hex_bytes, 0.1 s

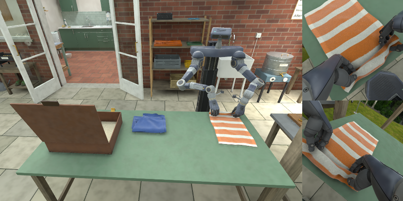R 588 916 1255, 16 97 16, 10 14 -99, 19, tips 15 29 124, 21 64 125, 4 63 125, -12 63 122, -28 65 110. L 747 917 1252, -12 78 61, 20 -58 79, 3, tips 15 -38 124, 20 -56 125, 3 -57 125, -13 -51 121, -27 -52 109. Base. Camera 1744, -1 52 85, 100 2 0

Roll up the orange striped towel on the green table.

7FC7FE7F87517DD7E6DE680683E7F37FF7E18007FF7EE7FE8007F18008007F08008077FA8038C07E7824FFF7ED8A084D8067A68207FF7C48138007D98007F97D3800800800800
